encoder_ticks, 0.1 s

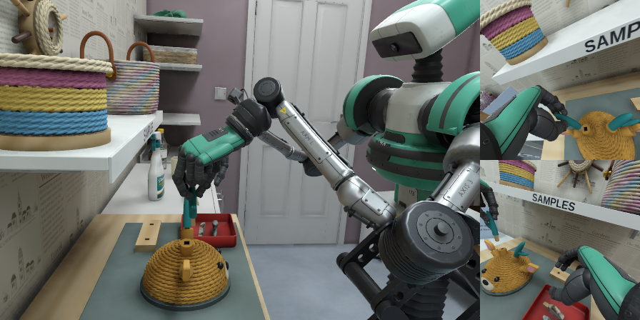R joints 23 43 -16 119 52 -56 31, 523 -136 194, 19 50 -84, 94 15 30, 40, tips 15 19 125, 24 74 125, 6 75 125, -10 40 66, -22 39 60. L joints 53 31 -35 111 24 -98 62, 562 147 247, 17 -17 -97, -93 -35 -11, 6, tips 14 -32 124, 23 -54 125, 6 -53 125, -10 -43 56, -22 -41 51. Torso joints 292. Base. Camera 560 782 443, -13 -97 -21, -99 12 5
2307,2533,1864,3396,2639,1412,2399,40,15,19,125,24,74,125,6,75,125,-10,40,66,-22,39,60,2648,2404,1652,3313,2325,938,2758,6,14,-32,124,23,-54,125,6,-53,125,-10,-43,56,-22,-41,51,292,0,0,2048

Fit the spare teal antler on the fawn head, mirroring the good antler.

2307,2533,1864,3396,2640,1412,2398,40,15,19,125,24,74,125,6,75,125,-10,40,65,-21,39,60,2646,2388,1636,3276,2284,920,2800,0,15,-39,122,23,-49,124,6,-51,125,-11,-43,56,-21,-41,52,292,0,0,2048
